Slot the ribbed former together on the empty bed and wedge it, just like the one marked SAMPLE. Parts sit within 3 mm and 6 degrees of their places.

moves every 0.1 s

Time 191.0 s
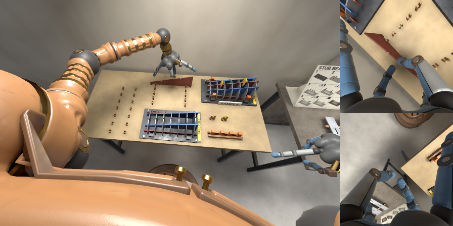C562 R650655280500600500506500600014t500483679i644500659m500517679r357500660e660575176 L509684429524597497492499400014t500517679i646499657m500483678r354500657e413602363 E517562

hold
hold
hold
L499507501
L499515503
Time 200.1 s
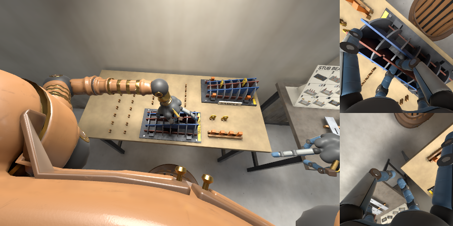C562 R650655280500600500506500600014t500483679i644500659m500517679r357500660e661575176 L510688345529596496480502402000t500510678i622500674m499493678r385500677e386614342 E517562

L498504499499501501500
L498504500
L499503499499500501500
hold
hold
hold
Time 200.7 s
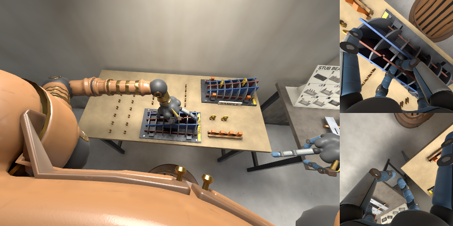C562 R650655280500600500506500600014t500483679i644500659m500517679r357500660e661575177 L510690345531595494480500402000t500510678i621501674m499493678r385500677e385615341 E517562

Rt500496502i501500499m500505502r497500497
Rt500473508i492500506m500527508r506500504
Rt500444509i479500514m500560508r519500513
Rt500429501i472500516m500574501r526500515
Rt500441493i480500510m500564493
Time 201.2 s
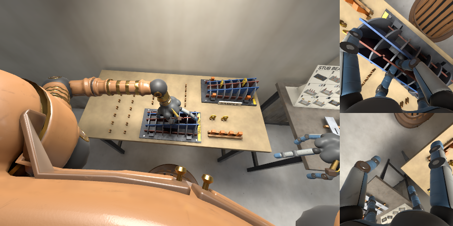C562 R650655280500600500506500600148t500416687i618500677m500583687r382500677e661575177 L510689345531595494480500402000t500510678i621501674m499493678r385500677e385615341 E517562

Rt500463491i487500504m500539491r513500504
hold
hold
hold
hold
